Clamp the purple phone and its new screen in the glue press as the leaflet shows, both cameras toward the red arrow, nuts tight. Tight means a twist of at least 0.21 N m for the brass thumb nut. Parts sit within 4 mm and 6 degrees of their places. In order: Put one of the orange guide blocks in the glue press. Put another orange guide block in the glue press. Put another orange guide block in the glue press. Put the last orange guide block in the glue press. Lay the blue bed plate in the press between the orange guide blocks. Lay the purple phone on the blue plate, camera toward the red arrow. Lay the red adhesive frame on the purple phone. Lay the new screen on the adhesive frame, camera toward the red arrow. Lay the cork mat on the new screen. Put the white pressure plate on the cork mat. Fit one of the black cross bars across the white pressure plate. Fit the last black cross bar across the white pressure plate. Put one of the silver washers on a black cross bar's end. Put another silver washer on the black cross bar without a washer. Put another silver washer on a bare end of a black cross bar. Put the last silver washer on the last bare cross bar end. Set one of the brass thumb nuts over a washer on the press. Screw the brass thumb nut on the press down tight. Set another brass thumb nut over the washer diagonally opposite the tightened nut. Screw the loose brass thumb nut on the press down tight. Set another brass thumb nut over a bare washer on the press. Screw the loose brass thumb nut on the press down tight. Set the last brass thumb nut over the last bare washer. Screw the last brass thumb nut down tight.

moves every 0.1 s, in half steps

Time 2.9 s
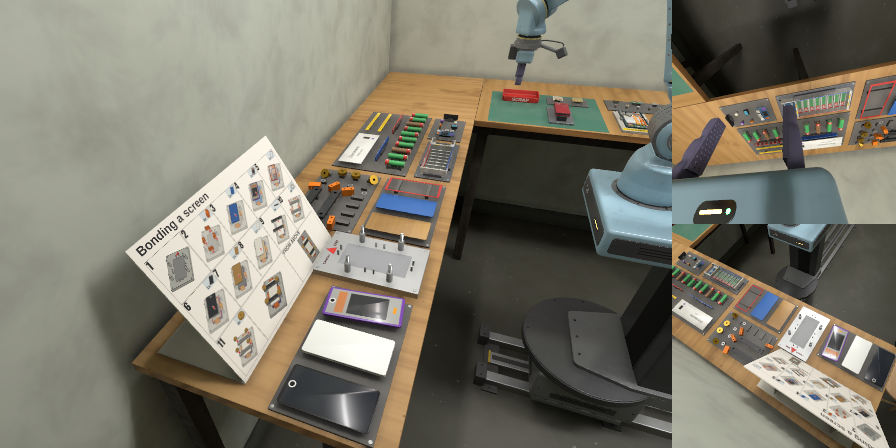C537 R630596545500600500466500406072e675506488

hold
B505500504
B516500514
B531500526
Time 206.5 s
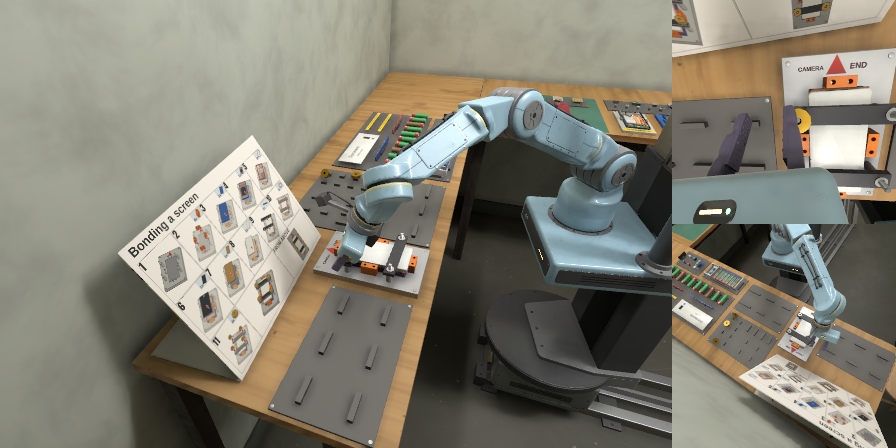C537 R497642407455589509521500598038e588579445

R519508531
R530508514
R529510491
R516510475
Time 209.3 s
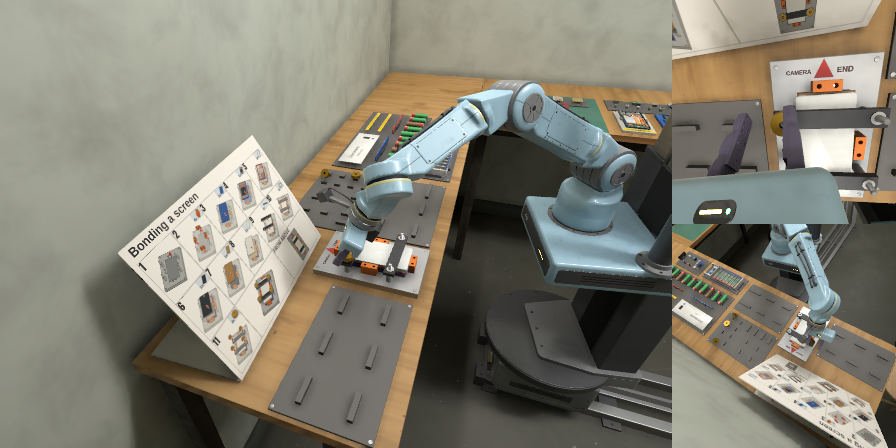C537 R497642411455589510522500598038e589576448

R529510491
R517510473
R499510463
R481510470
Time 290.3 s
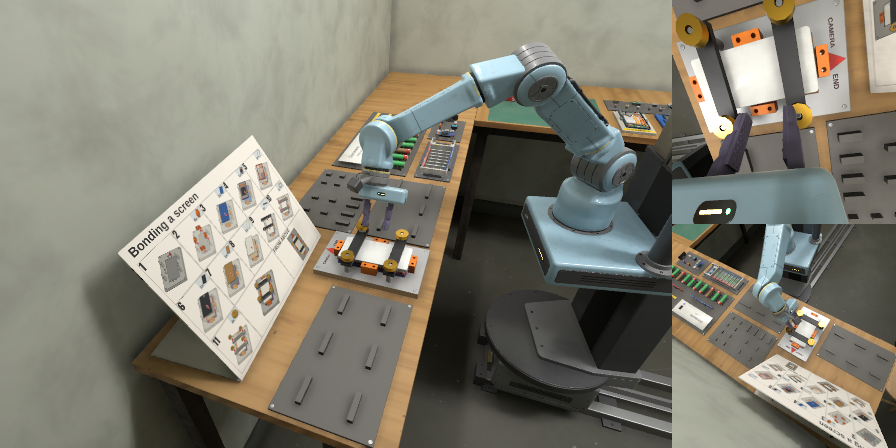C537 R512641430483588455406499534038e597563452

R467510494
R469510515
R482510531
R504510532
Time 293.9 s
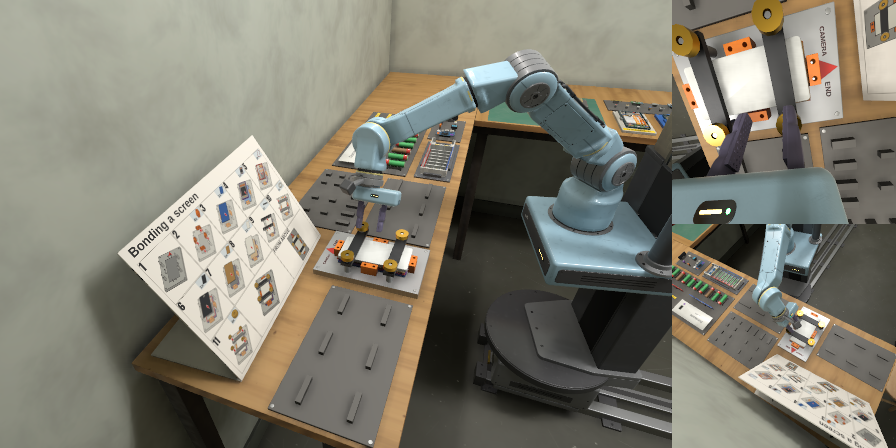C537 R509642430484588455406500534038e594566453

R486508521502500500500
R492510531
R511510532
R526510519
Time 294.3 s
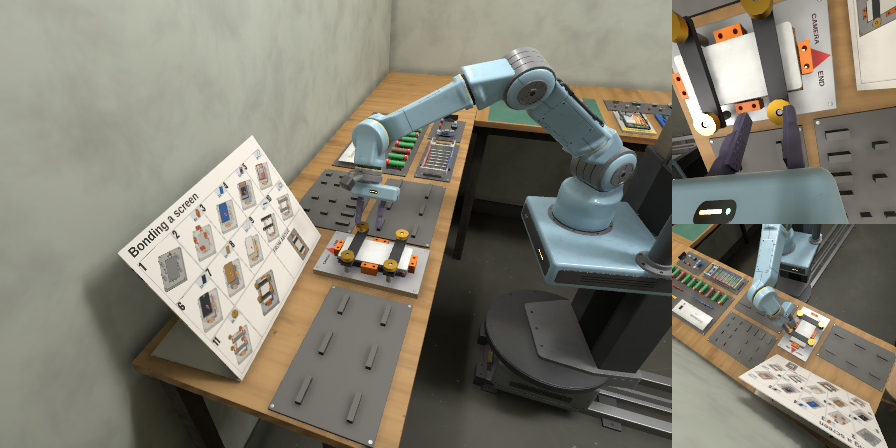C537 R510642435483588455406499534038e594566455

R533510498502500499500
R524510479
R506510468
R487510470
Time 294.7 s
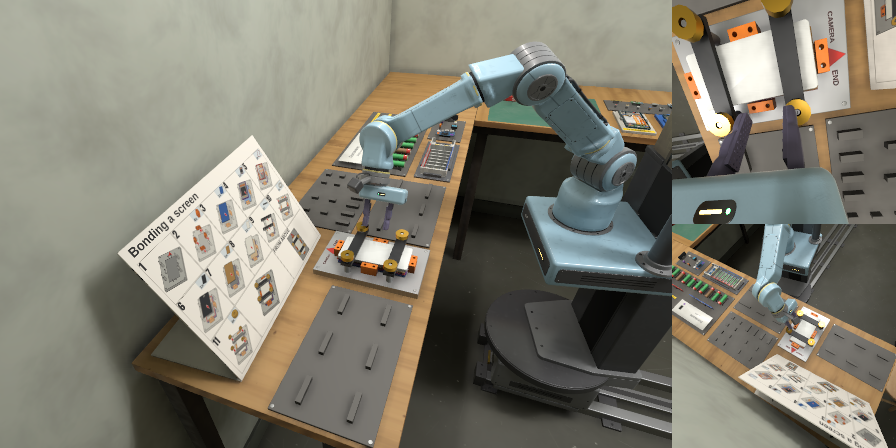C537 R513642431483588456406499534038e597563453

R471510483
R466510504
R473510524
R492508533
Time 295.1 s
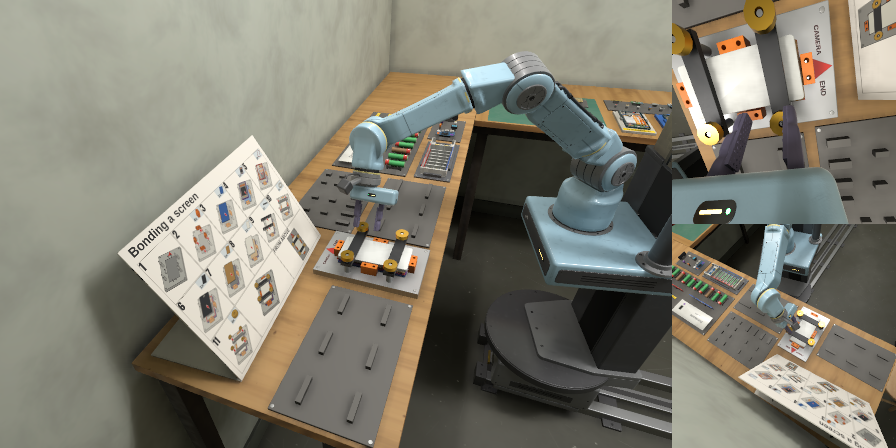C537 R507642432484588456406499533038e593567453

R515508532
R529508517
R534508496
R526508480
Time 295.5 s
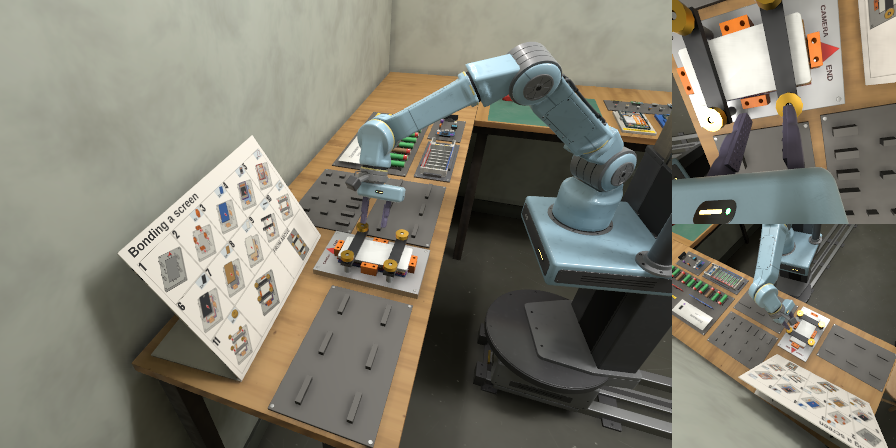C537 R513642434483588456406499534038e596563455

R508510469
R486510472
R469510484
R466510504
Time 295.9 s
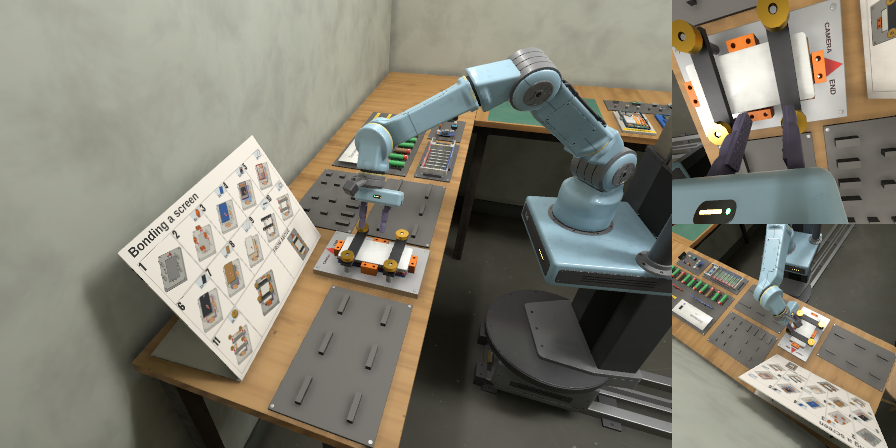C537 R510642430484588456406500533038e595565452

R472510522
R488510532
R510508533
R525508523
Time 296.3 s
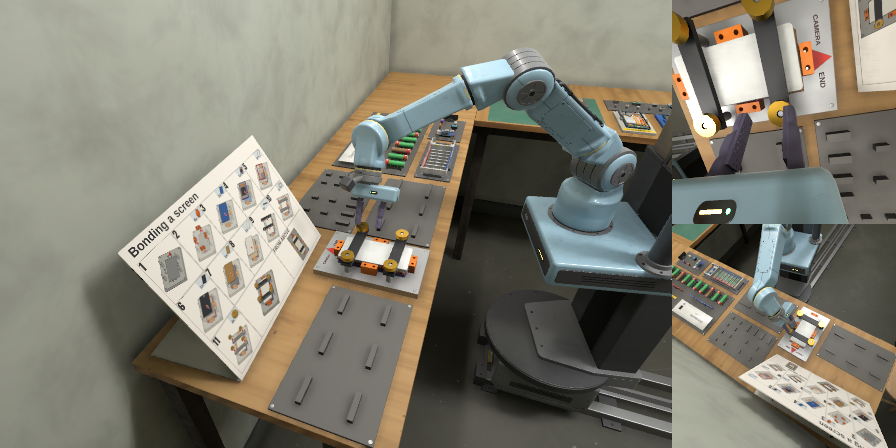C537 R509642435483588455406499533038e594566455

R533508500
R526508480
R511508466
R490508467
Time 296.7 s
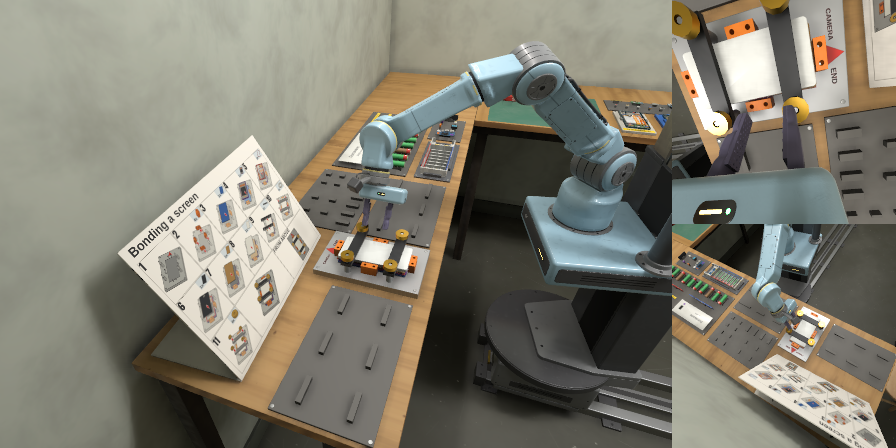C537 R513642433483588457406499534038e597563454

R471508476
R467510500
R478510521
R486510525
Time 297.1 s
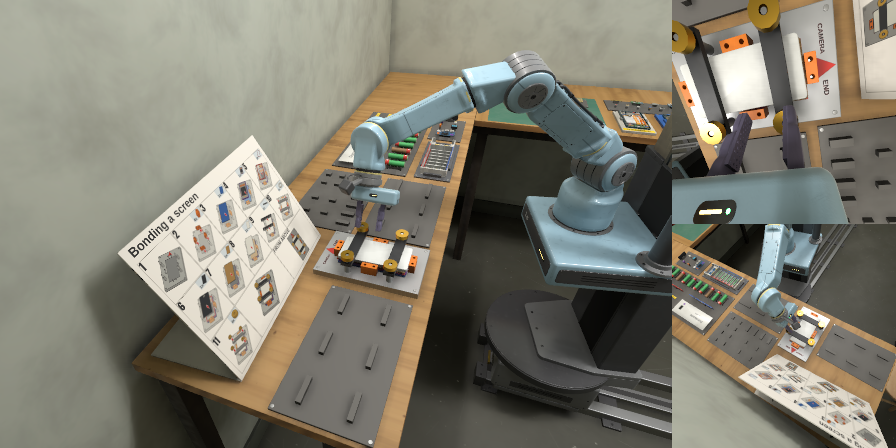C537 R508642431484588455406500533038e593567453

hold
hold
hold
hold
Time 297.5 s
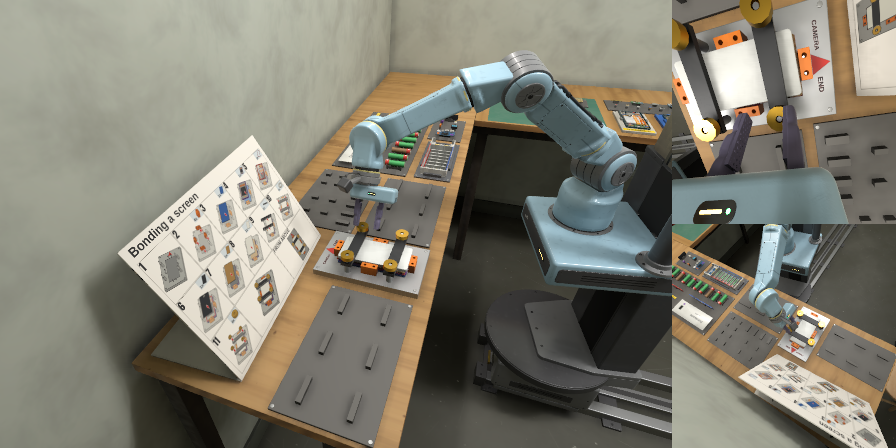C537 R508642433484588455406500533038e593567455

R496500507502512500500
R492500515502526500500
R491500518502530500500
R491504520500530500500
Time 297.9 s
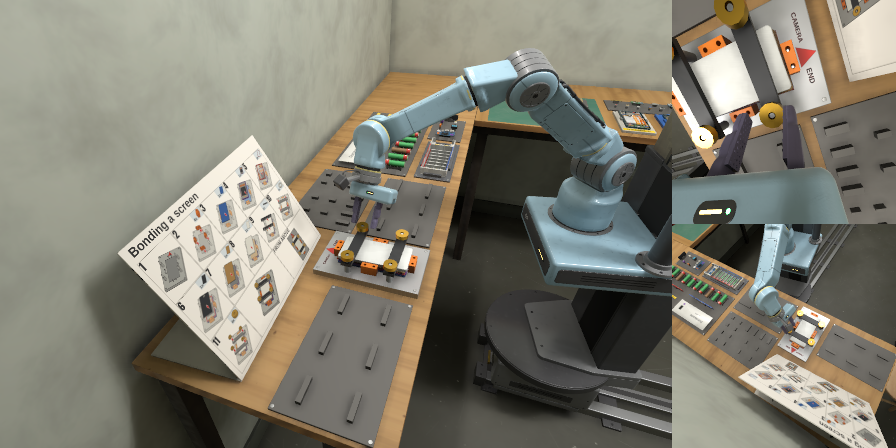C537 R506642436476588460413499549038e594566453

R494514515500530500500
R500522506500526500486
R504516499500516502500
R505506497
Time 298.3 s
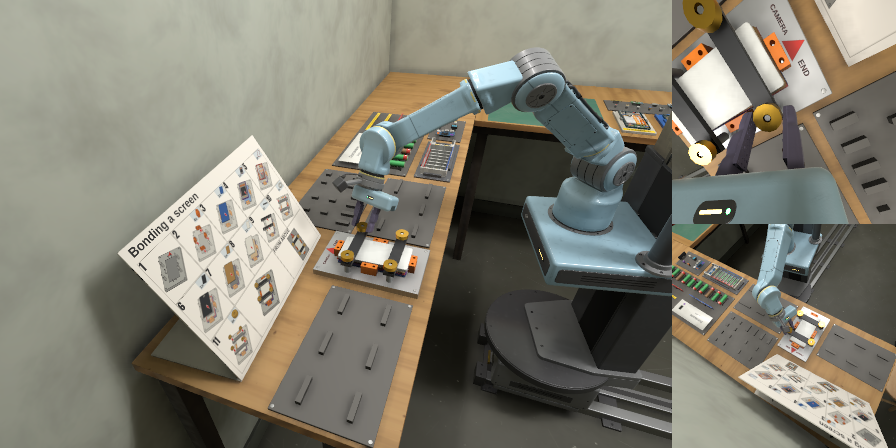C537 R507645436470588463422500562029e596565450

R500502502502502500500
R497502503502502500492
R497502505502510500500
R499502506502518500500
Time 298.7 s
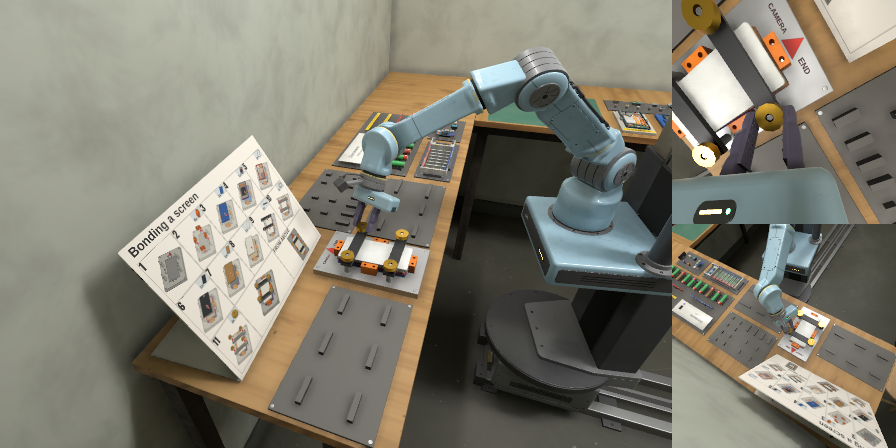C537 R507645436469588465425500566028e597564449

R497502505501524502500
R496502507500524502504
R498502508500524500500
R498502508502524500500
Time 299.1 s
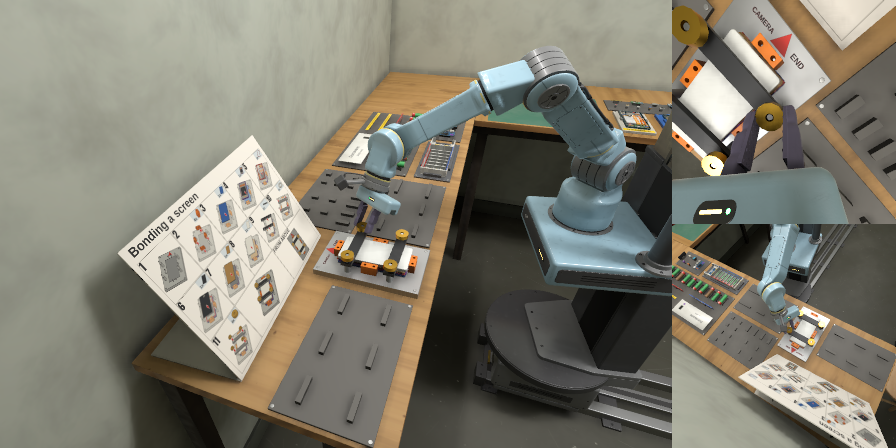C537 R508645437463588471437500578028e600563445

hold
R495502505502508500500
hold
hold
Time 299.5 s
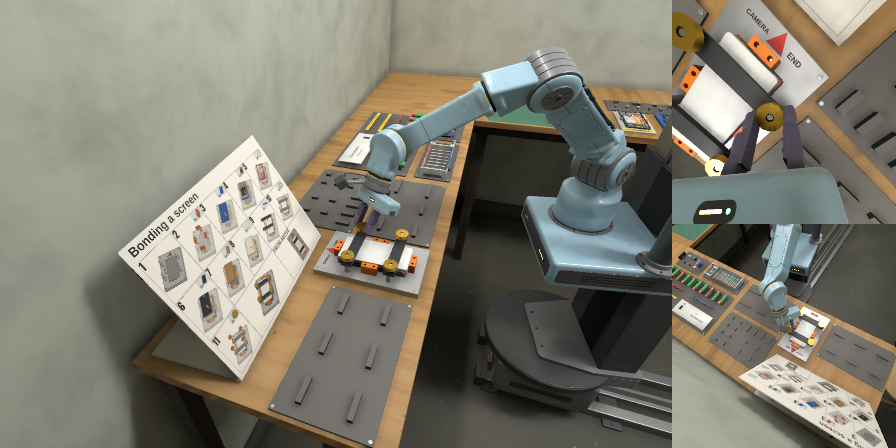C537 R508645437462588473440499580028e601563443

R500500500500500500500
hold
hold
hold
R498500501500500500510
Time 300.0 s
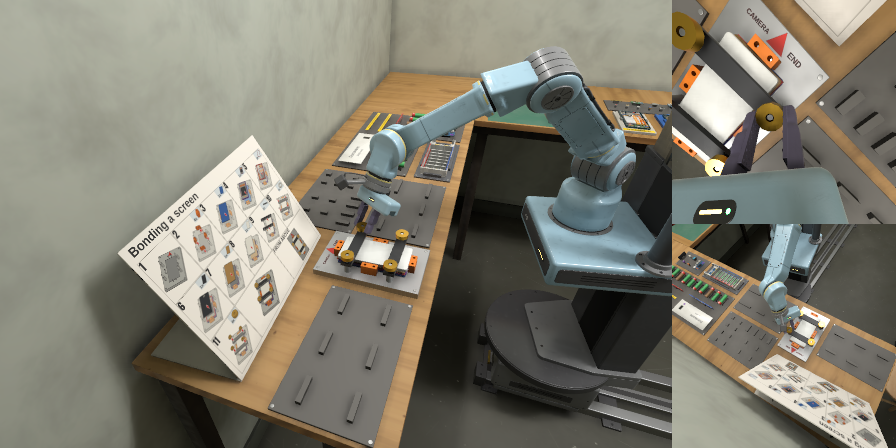C537 R508645437462588473440499580028e601563443

hold
hold
hold
hold
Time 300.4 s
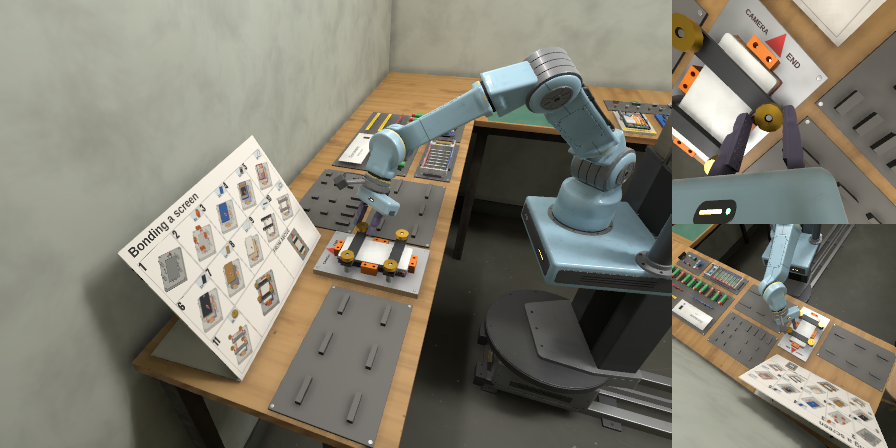C537 R508645437462588473440499580038e600563444

R497500503500502500500
R496498507500502502512
R498482508500502502500
R501462504
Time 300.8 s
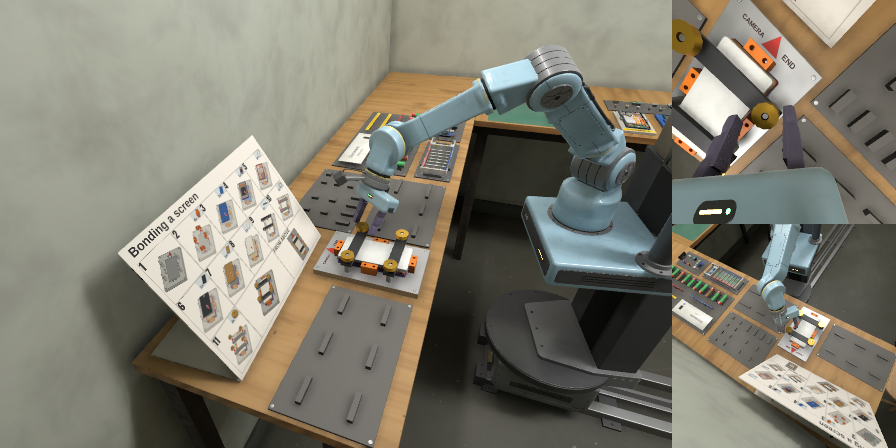C537 R507643438461588473442499581050e601563444

R507444506
R514436510
R519432513
R519432513
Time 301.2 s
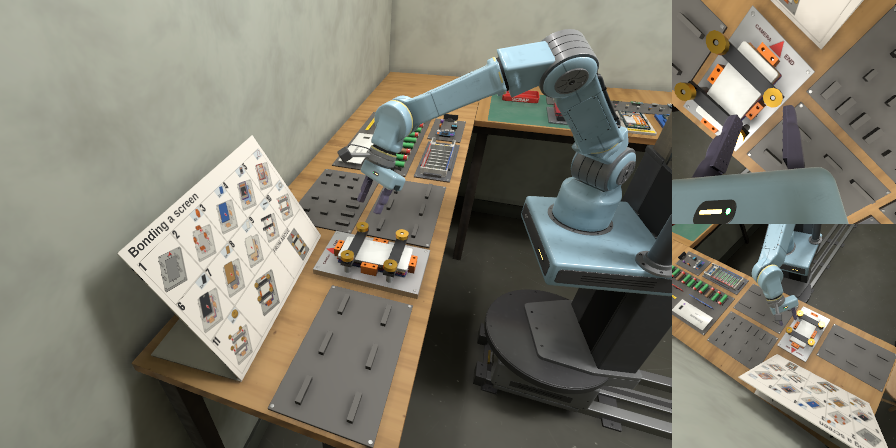C537 R510630440461588473442499581050e607556446

R519430513
R519432513
R517430513
R517432513
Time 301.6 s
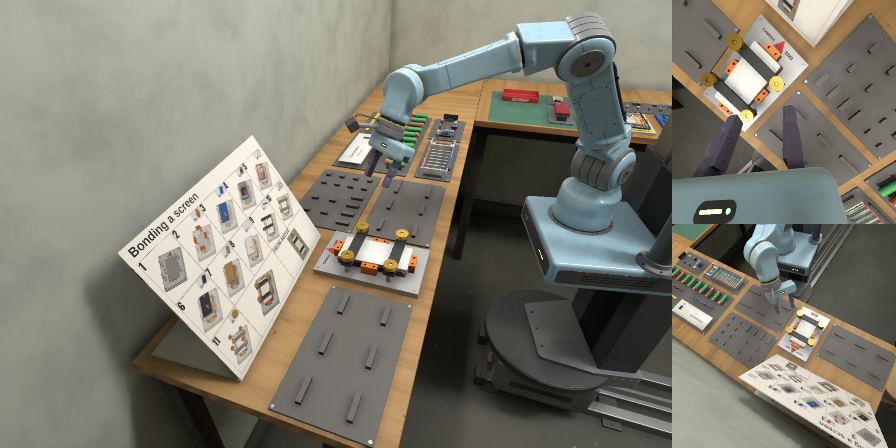C537 R514613443461588473441499581050e614550448

R513454507
R505484503
hold
hold
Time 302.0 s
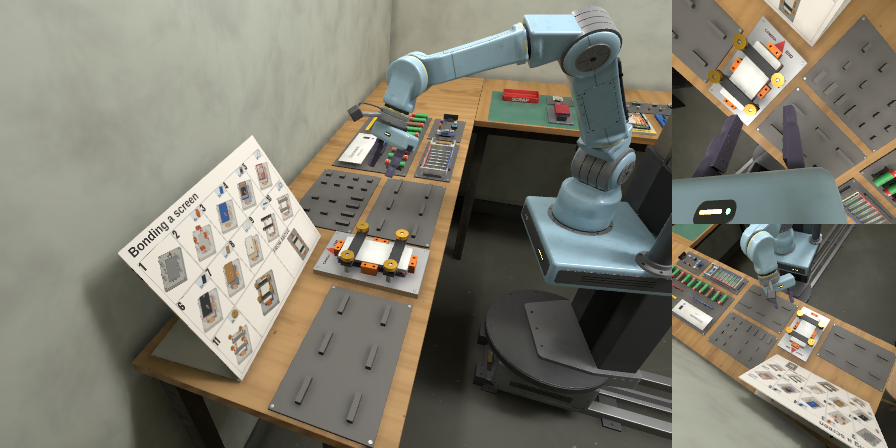C537 R516609444461588473441499581050e616548450

R500500500
hold
hold
hold
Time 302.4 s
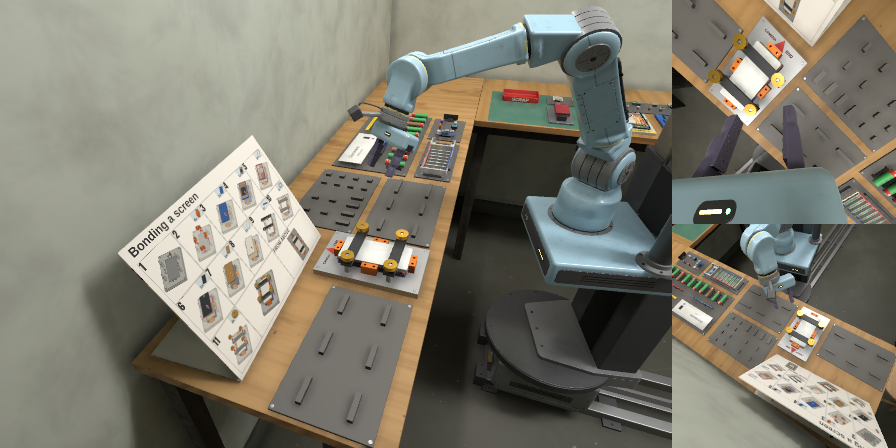C537 R516609444461588473441499581050e616548450

hold
hold
hold
hold
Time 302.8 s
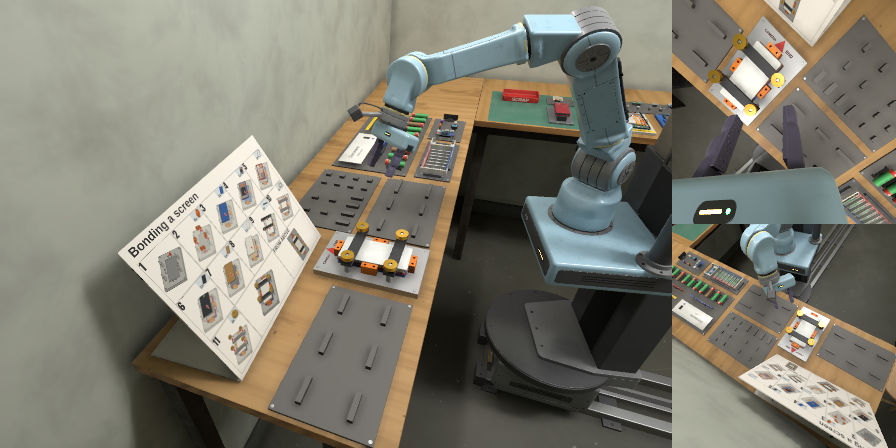C537 R516609444461588473441499581050e616548450

done
